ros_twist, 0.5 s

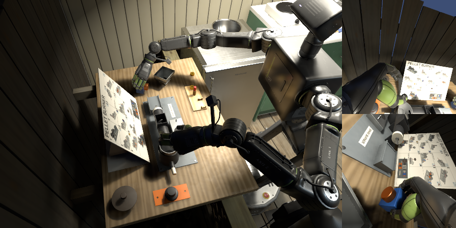R 692 -325 63, 38 -15 -91, 34 94 -1, 50, tips 15 14 124, 21 79 125, 4 80 125, -12 80 122, -28 76 109. L 591 226 339, 28 -71 -65, -93 -37 0, 46, tips 15 -16 124, 23 -77 126, 6 -78 125, -10 -40 66, -22 -39 60. Base. Camera 651 668 970, -8 -63 -77, -99 14 0

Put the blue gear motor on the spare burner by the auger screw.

right_twist: {linear: {x: -0.001, y: 0.003, z: 0.000}, angular: {x: 0.00, y: 0.00, z: 0.00}}
right_gripper: {position: 0.036}
right_thumb: {thumb_x: 0.001, thumb_y: -0.002, thumb_z: 0.000}
right_index: {index_x: 0.000, index_y: 0.000, index_z: 0.000}
right_middle: {middle_x: 0.000, middle_y: 0.000, middle_z: 0.000}
right_ring: {ring_x: 0.000, ring_y: 0.000, ring_z: 0.000}
right_little: {little_x: 0.000, little_y: 0.000, little_z: 0.000}
left_twist: {linear: {x: 0.000, y: 0.000, z: 0.000}, angular: {x: 0.00, y: 0.00, z: 0.00}}
left_gripper: {position: 0.046}
left_thumb: {thumb_x: 0.000, thumb_y: 0.000, thumb_z: 0.000}
left_index: {index_x: 0.000, index_y: 0.000, index_z: 0.000}
left_middle: {middle_x: 0.000, middle_y: 0.000, middle_z: 0.000}
left_ring: {ring_x: 0.000, ring_y: 0.000, ring_z: 0.000}
left_little: {little_x: 0.000, little_y: 0.000, little_z: 0.000}
cmd_vel: {linear: {x: 0.000, y: 0.000}, angular: {z: 0.000}}
